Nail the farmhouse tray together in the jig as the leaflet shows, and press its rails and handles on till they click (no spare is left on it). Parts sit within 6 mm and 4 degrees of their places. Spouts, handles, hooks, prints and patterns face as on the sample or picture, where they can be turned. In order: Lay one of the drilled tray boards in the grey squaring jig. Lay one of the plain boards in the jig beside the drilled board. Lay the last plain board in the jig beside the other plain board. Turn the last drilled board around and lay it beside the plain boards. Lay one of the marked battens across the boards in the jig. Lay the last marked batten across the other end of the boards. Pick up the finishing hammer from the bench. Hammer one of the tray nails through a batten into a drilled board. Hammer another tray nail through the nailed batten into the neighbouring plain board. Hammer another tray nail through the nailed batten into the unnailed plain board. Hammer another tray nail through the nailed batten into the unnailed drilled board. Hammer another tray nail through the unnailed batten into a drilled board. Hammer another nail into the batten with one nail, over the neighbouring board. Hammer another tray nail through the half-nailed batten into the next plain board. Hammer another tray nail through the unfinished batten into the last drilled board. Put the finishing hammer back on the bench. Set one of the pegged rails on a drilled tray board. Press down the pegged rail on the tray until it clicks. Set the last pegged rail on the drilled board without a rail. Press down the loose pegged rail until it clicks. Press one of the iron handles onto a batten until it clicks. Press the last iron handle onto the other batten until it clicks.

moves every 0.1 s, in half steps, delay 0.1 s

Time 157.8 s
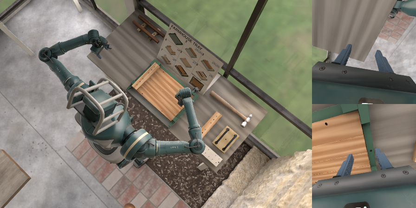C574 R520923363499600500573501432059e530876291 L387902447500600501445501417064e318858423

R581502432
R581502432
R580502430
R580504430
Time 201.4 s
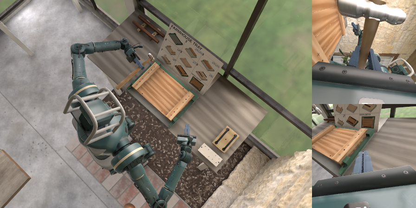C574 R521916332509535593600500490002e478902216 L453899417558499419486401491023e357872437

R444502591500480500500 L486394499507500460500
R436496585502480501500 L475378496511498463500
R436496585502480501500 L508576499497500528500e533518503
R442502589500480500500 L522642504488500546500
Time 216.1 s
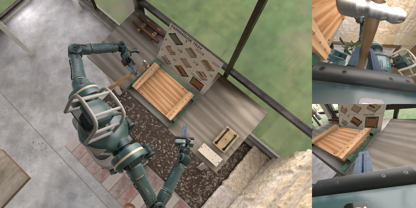C574 R517916330507532595600499493002e475899212 L441897409545499411483402493023e353871435

R435504586499480502500 L509544502496500512500e516514502
R432498584499480502500 L479352502505500446500e445458493
R427496577500480500500 L490464497503500490500e486488499
R430498580498480499500 L520650497497500550500e556544505
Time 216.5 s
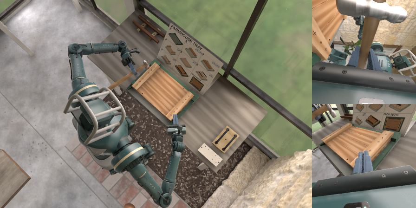C574 R502916348492533594600500508002e483905222 L441897409545499410483402492023e353871436

R435502586497480500500 L509544502495500514500e516514502
R433500582500480500500 L479352502505500446500e445458493
R428496576500480500500 L490464497504500491500e484488498
R431498578500480500500 L518652496499500552500e556544505
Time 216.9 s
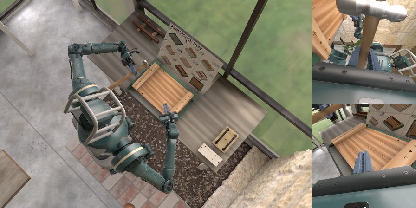C574 R486916365478533592597500523002e486916241 L441898409545499410483402492023e353871436

R436504585499480502500 L509544502494500511500e516514502
R433500579500480500500 L477352500504500445500e445458493
R426494575500480500500 L490462497503500490500e486486499
R431498575500482500500 L520650497499500552500
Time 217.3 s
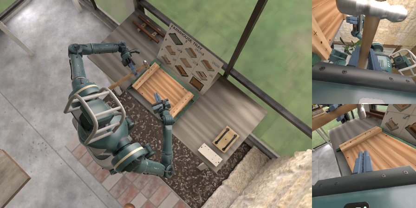C574 R471916383464534587593500538002e487923262 L441898409545499410483402493023e353872436

R449504571497484500500 L509546502496500512500
R460500550500488500500 L474330501504500438500
R474494521501494498500 L467322497505500444500
R492498504 L485432496502502477500
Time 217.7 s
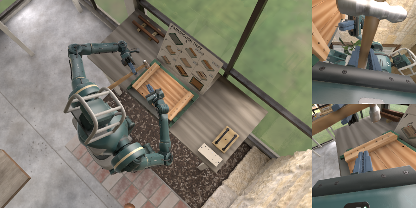C574 R460916396455534583588500548002e486923279 L440893409544496410477403493023e352872435

R503504502499500502500 L502494501
hold
hold
hold
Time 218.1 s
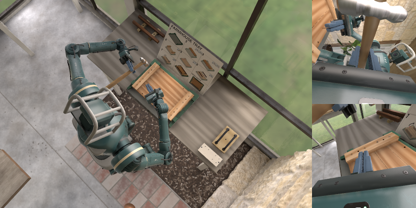C574 R460916396455534582588501548002e486923280 L439891409543494410474404493023e350870435

hold
hold
L498498499502500497500
L500498497
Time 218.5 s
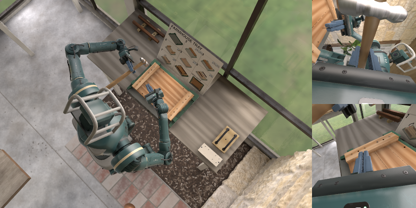C574 R460916396455534583588501548002e486923280 L439891409543495410474404493023e350870435

hold
hold
hold
L497500498500500497500
L501524496499500504500
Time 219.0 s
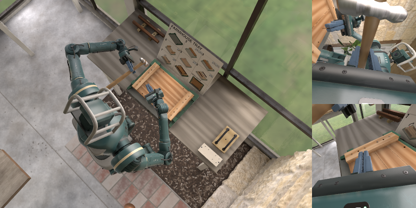C574 R460916396455534583588501548002e486923280 L439891409543495410473404493023e349870435

L520640497498498546500e544532508
L531720499498496576500e577554511
L506544499499500514500e513508502
L476350499505500446500e446456495
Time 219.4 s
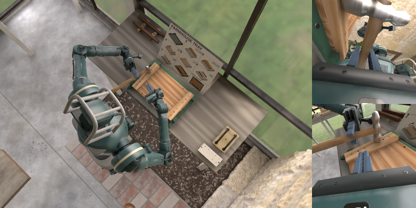C574 R460916396455534583588501548002e486923280 L443918408544506410502400495025e358876436

L491462498503500490500
L520648497498500549500
L507542500494500511500
L479352502504500448500
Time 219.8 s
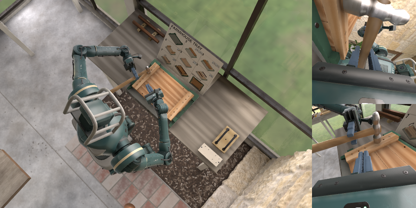C574 R460916396455534583588501547002e486923280 L442917408544506410502400495023e358876436

L490462497504500491500e487484500
L518648496500500550500e560538507
L508540503494500511500e518510503
L479350502503500447500
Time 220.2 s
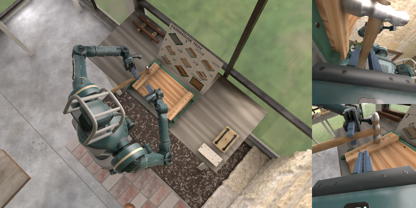C574 R461917396455534583588501547002e485923280 L443918408544505410502400495025e358876436

L490462497504500491500
L518650496500500550500
L508542503494500511500
L476326502504500438500e438448493
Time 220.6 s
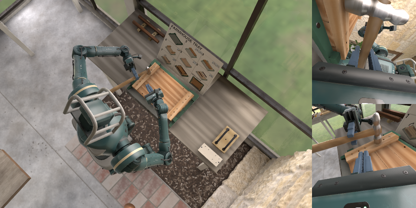C574 R460916396455534583588501547002e485923280 L442917408544506410503400494023e358877436

L467320497506500442500e438442493
L484430495
hold
hold
